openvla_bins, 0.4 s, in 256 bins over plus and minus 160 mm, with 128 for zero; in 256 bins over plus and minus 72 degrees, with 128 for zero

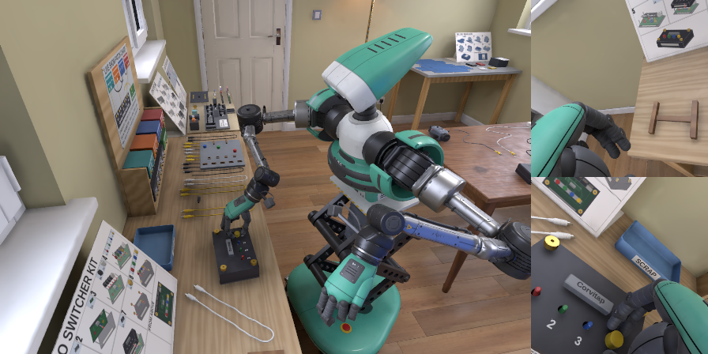R -94 185 1077, -1 84 53, -97 13 -21, 21, tips 15 28 124, 24 64 125, 7 64 125, -10 42 56, -22 42 51. L 144 279 679, -2 85 53, 71 -36 60, 25, tips 15 -27 125, 24 -67 126, 6 -67 126, -10 -41 66, -21 -39 60. Base. Camera 805, 1 -84 -54

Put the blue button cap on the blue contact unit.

128 123 126 128 128 128 56 128 128 128 127 129 128 128 129 128 128 127 132 128 126 132 128 128 128 128 128 128 66 128 128 128 128 128 128 128 128 128 128 128 128 128 128 128 128 128 128
